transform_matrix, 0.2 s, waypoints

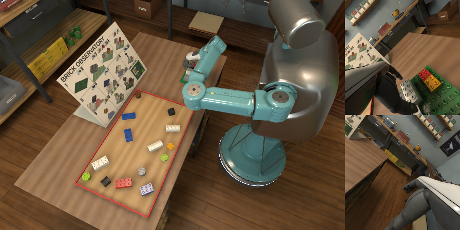R 419 -420 205, 0 0 -100, 98 -20 0, 96, tips 15 -12 123, 21 106 124, 4 106 125. L 518 -18 60, -1 0 -100, -100 3 1, 48, tips 15 -3 124, 14 -90 125, 6 -43 68. Base. Camera 309 808 888, 20 -51 -83, -93 -37 1
right matrix: 0.199 0.980 0.000 0.419 0.980 -0.199 0.003 -0.420 0.003 0.000 -1.000 0.205; gripper: 0.096; thumb: 0.015 -0.012 0.123; index: 0.021 0.106 0.124; middle: 0.004 0.106 0.125
left matrix: -0.027 -1.000 -0.009 0.518 -1.000 0.027 0.003 -0.018 -0.003 0.009 -1.000 0.060; gripper: 0.048; thumb: 0.015 -0.003 0.124; index: 0.014 -0.090 0.125; middle: 0.006 -0.043 0.068
base: 0.000 0.000 0.000

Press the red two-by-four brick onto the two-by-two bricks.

right matrix: 0.199 0.980 0.000 0.419 0.980 -0.199 0.003 -0.420 0.003 -0.001 -1.000 0.204
left matrix: 0.006 -1.000 -0.011 0.520 -1.000 -0.006 0.009 0.015 -0.009 0.011 -1.000 0.069; gripper: 0.049; thumb: 0.015 -0.002 0.124; middle: 0.006 -0.044 0.073
